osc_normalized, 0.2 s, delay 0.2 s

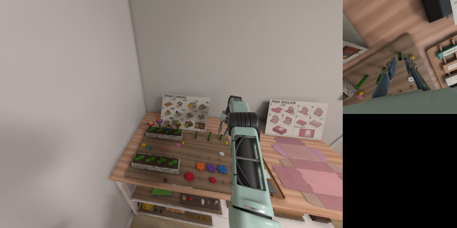R 714 -80 89, 0 0 -100, -18 -98 0, 28. Base. Camera 5 156 719, 79 19 -58, 24 -97 0

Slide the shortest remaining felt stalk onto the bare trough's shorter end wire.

[-0.004, -0.001, -0.020, 0.000, 0.000, 0.000, 0.59, 0.000, 0.000, 0.000]
